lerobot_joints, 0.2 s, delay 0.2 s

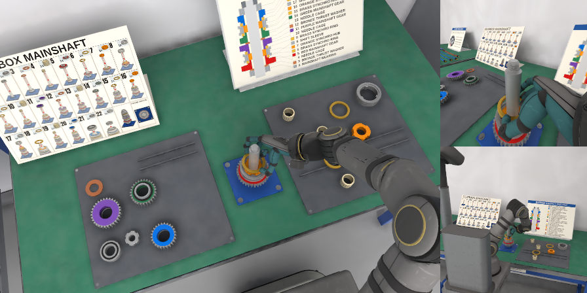R joints 55 35 38 112 53 43 -66, 476 19 108, -18 66 -73, 97 26 0, 33, tips 13 10 92, 13 72 94, 5 38 54. Torso joints 508. Base. Camera 151 165 983, 41 -9 -91, -31 -95 -5
{"j1.pos": 55.0, "j2.pos": 35.0, "j3.pos": 37.7, "j4.pos": 112.1, "j5.pos": 53.4, "j6.pos": 43.1, "j7.pos": -66.0, "grip.pos": 40, "thumb_x.pos": 12.6, "thumb_y.pos": 9.8, "thumb_z.pos": 91.6, "index_x.pos": 12.7, "index_y.pos": 72.3, "index_z.pos": 93.6, "middle_x.pos": 5.5, "middle_y.pos": 37.6, "middle_z.pos": 54.4, "t1.pos": 508.0, "forward.pos": 0.0, "left.pos": 0.0, "turn_left.pos": 0.0}

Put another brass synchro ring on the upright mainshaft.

{"j1.pos": 54.7, "j2.pos": 38.8, "j3.pos": 37.1, "j4.pos": 112.1, "j5.pos": 53.7, "j6.pos": 40.6, "j7.pos": -69.3, "grip.pos": 21, "thumb_x.pos": 12.8, "thumb_y.pos": 12.8, "thumb_z.pos": 90.7, "index_x.pos": 13.3, "index_y.pos": 65.5, "index_z.pos": 92.8, "middle_x.pos": 5.5, "middle_y.pos": 37.6, "middle_z.pos": 54.3, "t1.pos": 508.0, "forward.pos": 0.0, "left.pos": 0.0, "turn_left.pos": 0.0}
